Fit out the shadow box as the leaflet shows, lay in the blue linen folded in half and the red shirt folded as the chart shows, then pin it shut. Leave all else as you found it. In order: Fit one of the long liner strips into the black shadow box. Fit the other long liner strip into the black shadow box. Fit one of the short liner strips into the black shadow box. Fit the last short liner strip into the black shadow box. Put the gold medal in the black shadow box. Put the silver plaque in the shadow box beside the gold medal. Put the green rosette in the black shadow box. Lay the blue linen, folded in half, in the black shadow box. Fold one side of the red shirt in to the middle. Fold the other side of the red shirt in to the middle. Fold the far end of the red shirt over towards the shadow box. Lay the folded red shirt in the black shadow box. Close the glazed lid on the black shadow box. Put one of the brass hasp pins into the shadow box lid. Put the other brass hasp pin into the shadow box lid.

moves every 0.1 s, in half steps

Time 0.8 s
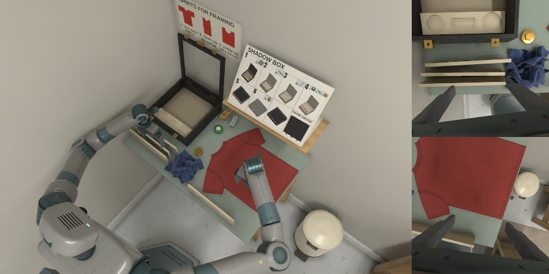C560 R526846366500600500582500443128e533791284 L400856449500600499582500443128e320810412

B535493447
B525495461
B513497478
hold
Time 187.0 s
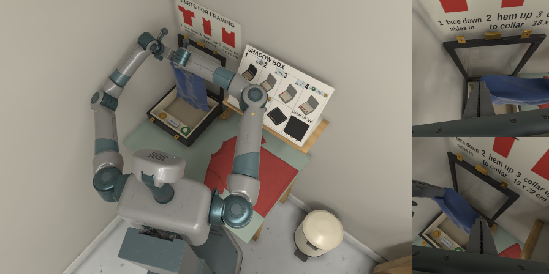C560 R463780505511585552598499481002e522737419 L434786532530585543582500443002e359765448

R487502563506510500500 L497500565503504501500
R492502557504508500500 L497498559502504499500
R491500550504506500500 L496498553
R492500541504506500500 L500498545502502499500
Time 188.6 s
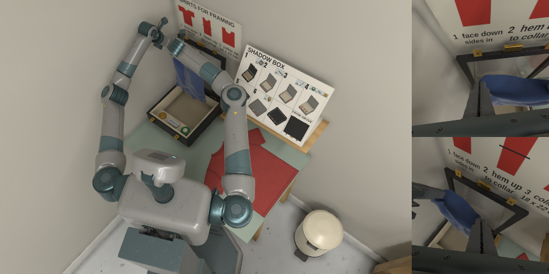C560 R459782522515583554596500473002e505738421 L433787550532585543580500440002e372759451

hold
hold
hold
hold
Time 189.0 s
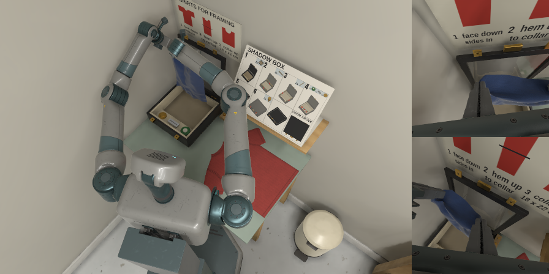C560 R459782522515583554596500473002e505738421 L433787550532585543580500440002e372759451

hold
hold
hold
R511510500 L511510500502500499500
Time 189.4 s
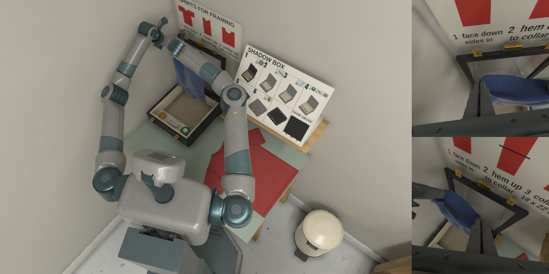C560 R459782522515583554596500473002e505738421 L433787550532585543580500440002e372759451

R521524505502502499500 L519524506503500497500
R529536508 L527536509505500496500
R531538509502500499500 L529538508505500496500
R530538510502500499500 L529538508505500496500
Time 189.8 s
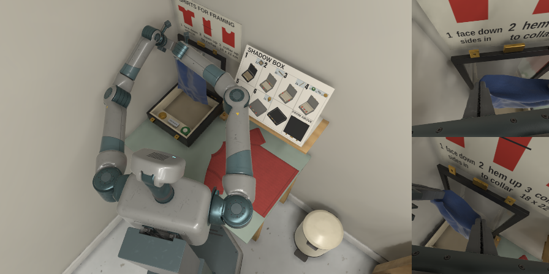C560 R464788524516582555596500473002e508742421 L437794552533583544580500440002e374763451

R527538509 L528536506505500496500
R526538507502500499500 L526538507506500498500
R524538506 L524538506506500498500
R518542502503500501500 L516542503
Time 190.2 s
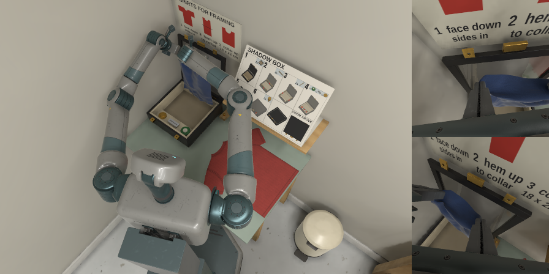C560 R468795526516582555596499473002e511746422 L442801554535581547580500440002e376767451

R511544500e503542503 L509544501
R506546498e496540506 L504546499502500499500
R503546497 L500546496
R499546492 L496546491
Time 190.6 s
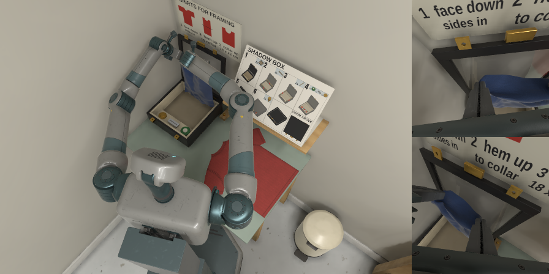C560 R469804526516581556596500473002e512752422 L442809554535581547580500440002e376772450

R495542487 L495540487
R488536479498500501500 L490536478498500501500
R481530473 L483530472494500502500
R479528467496500501500 L479528467493502505500
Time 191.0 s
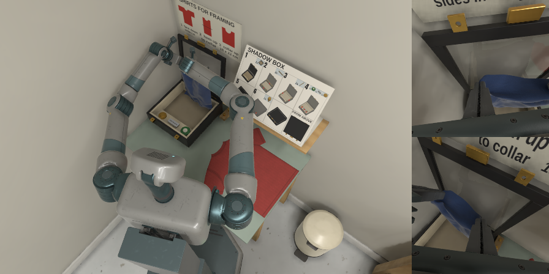C560 R466810523515582555596500473002e513755422 L440816551535582546580500440002e373777448

R476528466496500501500 L476526466493502505500
R479528467494500502500 L476530466491502505500
R479530467 L478530465491500505500
R479532467494500500500 L477530468492500507500
